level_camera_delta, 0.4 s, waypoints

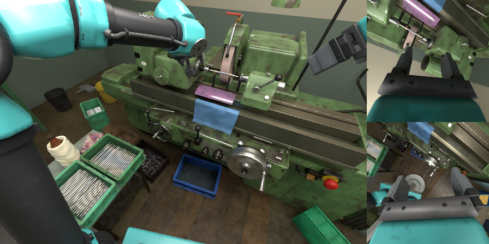R 312 134 315, -8 82 57, 96 -10 27, 94. L 32 250 579, 30 77 57, -95 23 19, 64. Camera 864, 0 71 71, 100 0 0

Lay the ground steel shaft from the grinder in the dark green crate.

R500500500 L533516539514539529496
